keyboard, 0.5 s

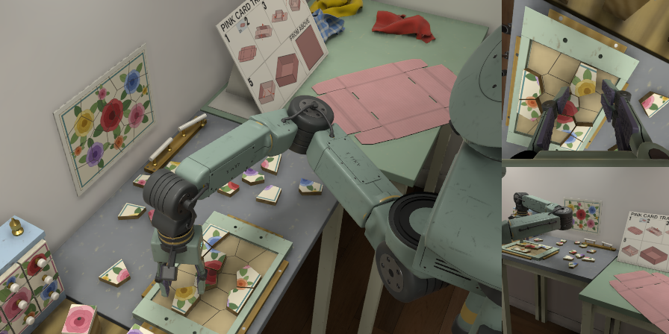R -136 921 674, 0 100 0, -99 0 10, 55. Base. Camera 976, 0 67 74, 100 1 0

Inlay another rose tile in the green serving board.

> a40 r2 w111 q28
